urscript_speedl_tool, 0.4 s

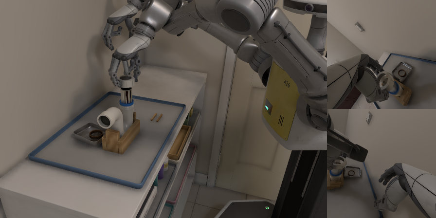R -151 258 1004, 0 100 -1, -91 -1 -41, 53, tips 13 16 134, 26 86 136, 6 86 136, -11 43 72. L -108 322 816, 0 100 0, 72 0 69, 50, tips 13 -17 134, 27 -84 135, 7 -83 135, -11 -47 60. Camera 539, 2 46 89, 100 -4 0

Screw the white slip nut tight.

speedl(in_tool([0.000, 0.000, 0.000, 0.00, 0.00, 0.00]), a=5) # right
rq_move(123) # right
set_thumb([0.000, 0.000, 0.000]) # right
set_index([0.000, 0.000, 0.000]) # right
set_middle([0.000, 0.000, 0.000]) # right
set_ring([0.000, 0.000, 0.000]) # right
speedl(in_tool([-0.006, 0.003, 0.037, 0.00, 0.00, 0.00]), a=5) # left
rq_move(169) # left
set_thumb([0.000, 0.000, 0.000]) # left
set_index([0.000, 0.000, 0.000]) # left
set_middle([0.000, 0.000, 0.000]) # left
set_ring([0.000, 0.000, 0.000]) # left
